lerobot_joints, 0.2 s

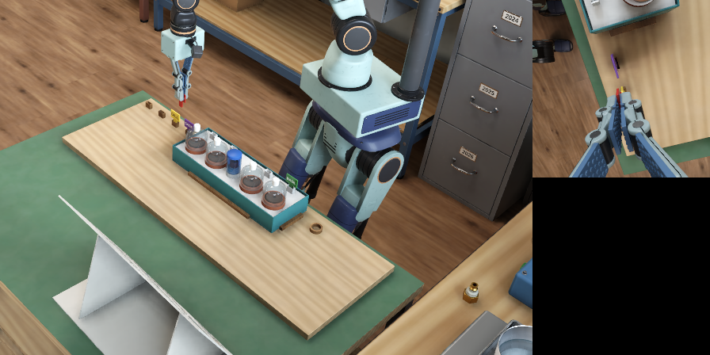R joints 26 22 7 112 -4 46 -121, 445 -160 140, 1 -1 -100, 97 23 0, 2. Torso joints 423. Base. Camera 1220 1326 1230, -46 -63 -63, -84 53 9
{"j1.pos": 26.4, "j2.pos": 22.3, "j3.pos": 6.6, "j4.pos": 111.9, "j5.pos": -4.0, "j6.pos": 45.5, "j7.pos": -120.6, "grip.pos": 1, "t1.pos": 423.3, "forward.pos": 0.0, "left.pos": 0.0, "turn_left.pos": 0.0}

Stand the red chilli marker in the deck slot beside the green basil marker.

{"j1.pos": 22.1, "j2.pos": 18.4, "j3.pos": 8.2, "j4.pos": 116.8, "j5.pos": -3.7, "j6.pos": 44.9, "j7.pos": -114.8, "grip.pos": 0, "t1.pos": 423.3, "forward.pos": -0.1, "left.pos": 0.0, "turn_left.pos": 0.0}
